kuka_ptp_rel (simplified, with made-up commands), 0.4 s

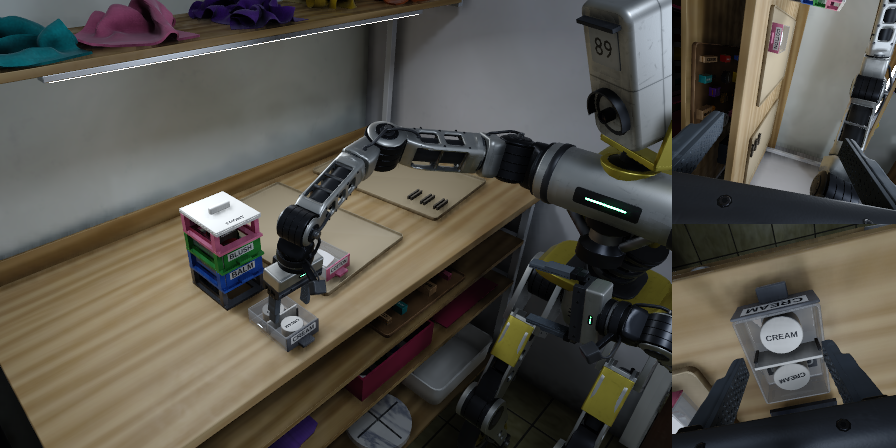R joints 102 40 -117 59 -81 81 -75, 565 -380 70, 1 -16 -99, 100 3 0, 71. L joints 3 20 -21 139 -99 69 -128, 265 -27 146, 0 -99 -17, 0 -17 99, 110. Torso joints 331. Base. Camera 1029 223 738, -59 -61 -53, -72 70 1

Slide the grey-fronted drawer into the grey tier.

R: PTP_REL {A1 -0.42, A2 -18.01, A3 -7.80, A4 4.35, A5 -11.78, A6 8.99, A7 21.87}
R: GRIP(45.8)
L: PTP_REL {A1 0.04, A2 -0.07, A3 -0.18, A4 0.10, A5 -0.27, A6 0.00, A7 0.16}
